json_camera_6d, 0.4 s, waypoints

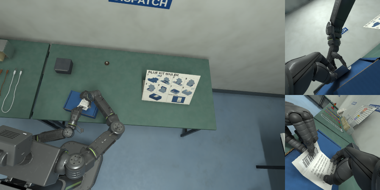R -440 35 1374, -13 35 93, -90 -42 4, 39, tips 13 13 104, 17 65 105, 3 65 105, -11 66 102, -23 68 92. L -455 98 1334, 17 -52 84, -21 81 54, 0, tips 12 -32 104, 14 -45 105, 5 -38 54, -8 -35 48, -18 -35 44. Base. Camera 2227, 12 -36 -93
{"right": {"position": [-0.440, 0.035, 1.374], "rotation": [-0.407, 0.834, -0.371, -0.905, -0.425, 0.038], "gripper": 0.039, "thumb": [0.013, 0.013, 0.104], "index": [0.017, 0.065, 0.105], "middle": [0.003, 0.065, 0.105], "ring": [-0.011, 0.066, 0.102], "little": [-0.023, 0.068, 0.092]}, "left": {"position": [-0.455, 0.098, 1.334], "rotation": [0.964, 0.264, -0.029, -0.206, 0.813, 0.545], "gripper": 0.000, "thumb": [0.012, -0.032, 0.104], "index": [0.014, -0.045, 0.105], "middle": [0.005, -0.038, 0.054], "ring": [-0.008, -0.035, 0.048], "little": [-0.018, -0.035, 0.044]}, "base": [0.000, 0.000, 0.000]}

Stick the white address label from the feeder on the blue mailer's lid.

{"right": {"position": [-0.440, 0.036, 1.376], "rotation": [-0.407, 0.834, -0.373, -0.906, -0.422, 0.044], "gripper": 0.039, "thumb": [0.012, 0.013, 0.105], "index": [0.018, 0.066, 0.105], "middle": [0.003, 0.066, 0.105], "ring": [-0.011, 0.066, 0.102], "little": [-0.024, 0.069, 0.092]}, "left": {"position": [-0.455, 0.098, 1.334], "rotation": [0.964, 0.264, -0.029, -0.206, 0.813, 0.545], "gripper": 0.017, "thumb": [0.012, -0.016, 0.104], "index": [0.012, -0.056, 0.105], "middle": [0.005, -0.036, 0.058], "ring": [-0.008, -0.034, 0.054], "little": [-0.018, -0.034, 0.047]}, "base": [0.000, 0.000, 0.000]}
